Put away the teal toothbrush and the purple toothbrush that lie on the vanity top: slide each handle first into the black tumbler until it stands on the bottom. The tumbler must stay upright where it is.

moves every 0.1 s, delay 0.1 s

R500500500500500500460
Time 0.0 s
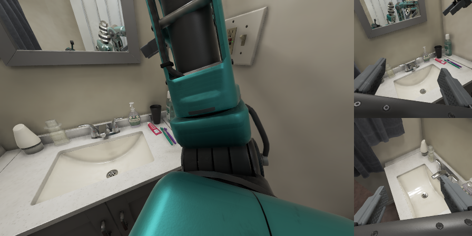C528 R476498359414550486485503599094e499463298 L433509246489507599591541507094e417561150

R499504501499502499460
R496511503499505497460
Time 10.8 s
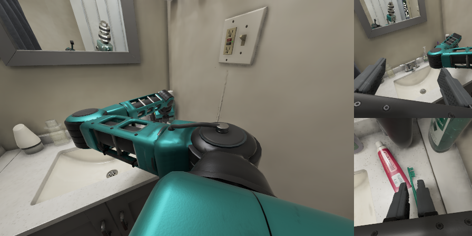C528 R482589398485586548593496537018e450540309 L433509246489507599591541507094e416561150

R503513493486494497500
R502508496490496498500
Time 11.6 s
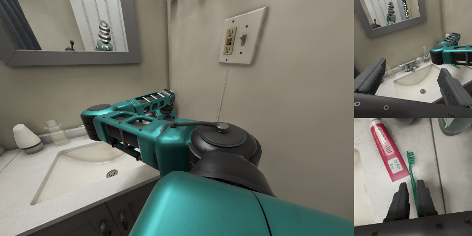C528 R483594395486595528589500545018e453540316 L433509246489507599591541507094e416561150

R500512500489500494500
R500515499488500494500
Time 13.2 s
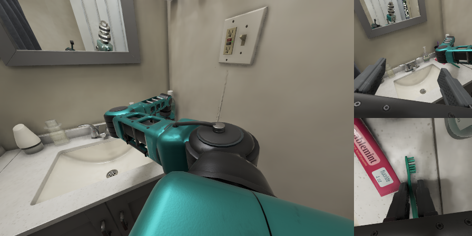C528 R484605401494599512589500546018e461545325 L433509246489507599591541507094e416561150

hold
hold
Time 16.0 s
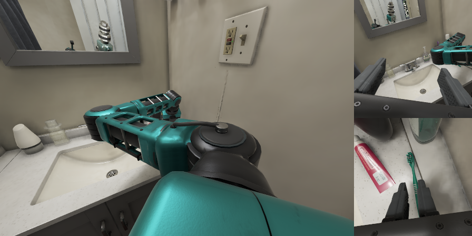C528 R492593399487590542595499530020e454541317 L433509246489507599591541507094e416561150

hold
hold
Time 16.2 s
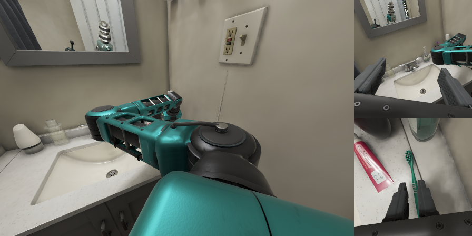C528 R492593399487590542595500530020e454541317 L433509246489507599591541507094e416561150

R499504501496499499500
R500508501493499498500
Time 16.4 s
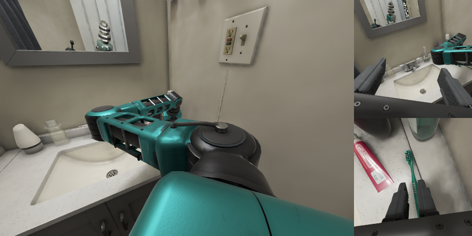C528 R492594399487590541595500530020e454541317 L433509246489507599591541507094e416561150

R501511500489499496500
R500513499488499496500
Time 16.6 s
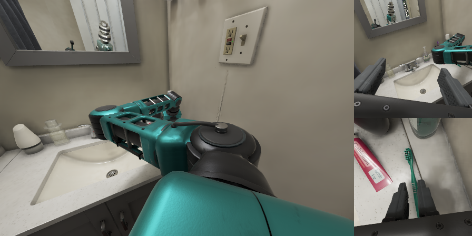C528 R492596399488593535595500531020e456541319 L433509246489507599591541507094e416561150

R500515499491500497500
R500517499495500498500
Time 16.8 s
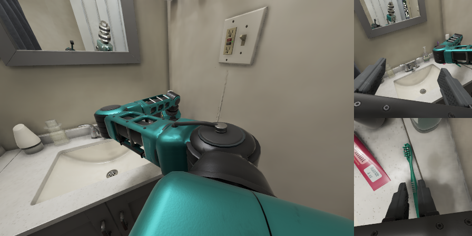C528 R492599399491596527595500531020e457542322 L433509246489507599591541507094e416561150

R498514499
R496510498
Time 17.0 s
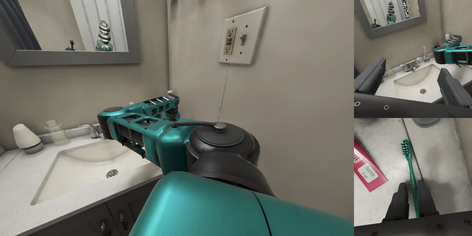C528 R492603398492597524595500531020e458544322 L433509246489507599591541507094e416561150

R492506498
R491502498
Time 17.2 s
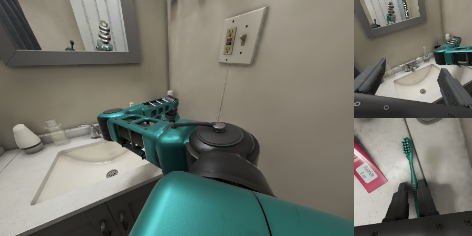C528 R491604398492597524595500531020e458545322 L433509246489507599591541507094e416561150

R491500500500499500500
R492500503500498500500
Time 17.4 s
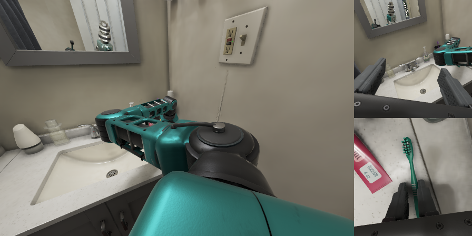C528 R489605398492597524595500532020e457545321 L433509246489507599591541507094e416561150

R493500506498496500500
R496500508497495499500
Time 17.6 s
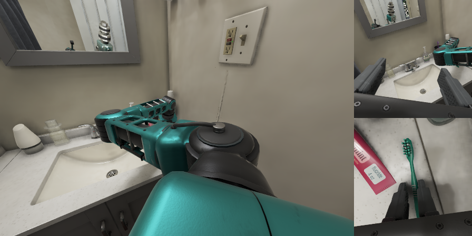C528 R487605399492597523594500534020e457545321 L433509246489507599591541507094e416561150

R496500509498494499500
R495501509498494499500
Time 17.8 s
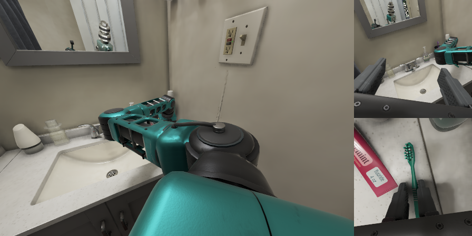C528 R486605400492597521593500538020e459545323 L433509246489507599591541507094e416561150

R496500509498495499500
R496500508498496500500
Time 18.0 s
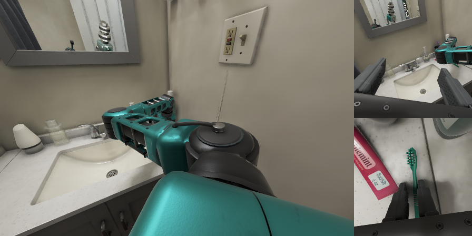C528 R485605403492598519591500542020e460545324 L433509246489507599591541507094e417561150

R497500506499497500500
R497500504499498500500
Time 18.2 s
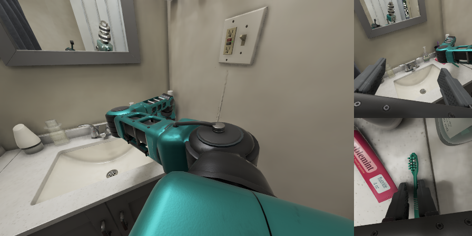C528 R484605404491598517590500544020e462545326 L433509246489507599591541507094e416561150

hold
R500500501500499500500
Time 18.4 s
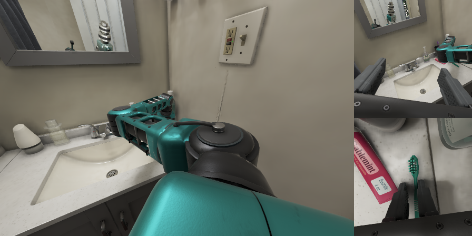C528 R484605405491598516589500545020e462545327 L433509246489507599591541507094e417561150

hold
R500500500500500500480
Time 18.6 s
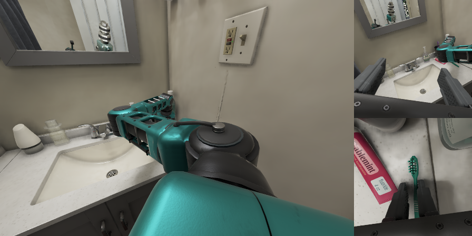C528 R484605405491598516589500546020e462545327 L433509246489507599591541507094e416561150

hold
hold
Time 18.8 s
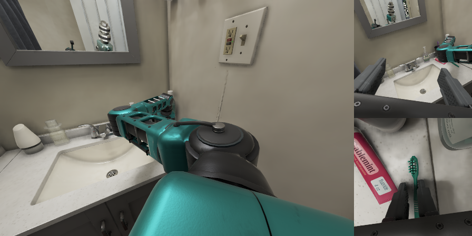C528 R484605405491598516589500546019e463545327 L433509246489507599591541507094e416561150

hold
hold
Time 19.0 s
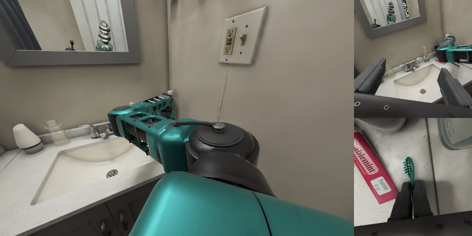C528 R484605405491598516589500546009e463545327 L433509246489507599591541507094e416561150

hold
hold
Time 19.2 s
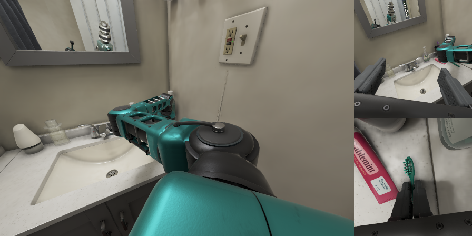C528 R484605405491598516589500546009e463545327 L433509246489507599591541507094e416561150

hold
R499490501502500500500
